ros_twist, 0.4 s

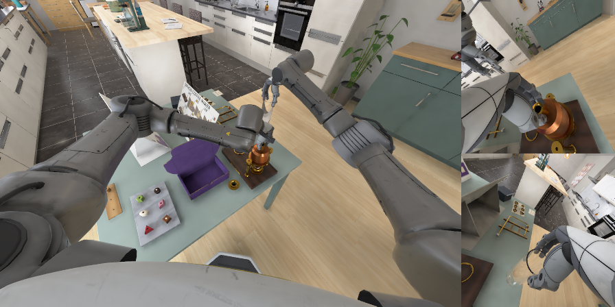R 844 -79 304, 0 0 -100, 88 48 0, 50, tips 13 16 134, 26 83 135, 7 82 135, -11 46 60. L 609 -62 227, 1 0 -100, -86 52 -1, 21, tips 15 -31 134, 26 -67 135, 6 -69 135, -11 -47 60. Base. Camera 134 11 735, 62 9 -78, 14 -99 0

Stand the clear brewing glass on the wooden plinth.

right_twist: {linear: {x: 0.000, y: 0.000, z: 0.000}, angular: {x: 0.00, y: 0.00, z: 0.00}}
right_gripper: {position: 0.035}
right_thumb: {thumb_x: 0.003, thumb_y: 0.000, thumb_z: 0.000}
right_index: {index_x: 0.000, index_y: 0.000, index_z: 0.000}
right_middle: {middle_x: 0.000, middle_y: 0.000, middle_z: 0.000}
right_ring: {ring_x: 0.000, ring_y: 0.000, ring_z: 0.000}
left_twist: {linear: {x: 0.000, y: 0.000, z: 0.000}, angular: {x: 0.00, y: 0.00, z: 0.00}}
left_gripper: {position: 0.025}
left_thumb: {thumb_x: 0.001, thumb_y: 0.032, thumb_z: 0.006}
left_index: {index_x: 0.002, index_y: -0.020, index_z: 0.004}
left_middle: {middle_x: 0.000, middle_y: -0.019, middle_z: 0.006}
left_ring: {ring_x: 0.000, ring_y: 0.000, ring_z: 0.000}
cmd_vel: {linear: {x: 0.000, y: 0.000}, angular: {z: 0.000}}
